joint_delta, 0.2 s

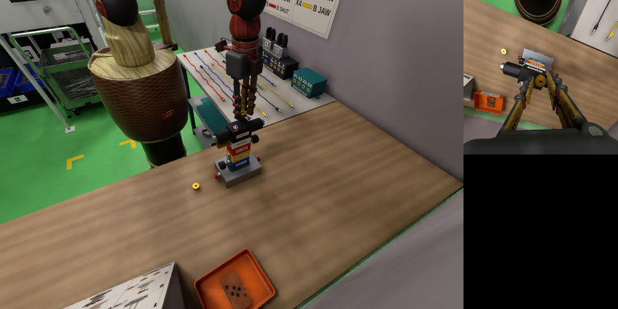R joints -7 11 33 91 0 44 1, 583 70 271, 1 0 -100, -11 99 0, 31. Torso joints 330. Base. Camera 937 -314 650, -48 46 -74, 69 72 0

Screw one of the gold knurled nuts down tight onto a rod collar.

R502501499499503502196500
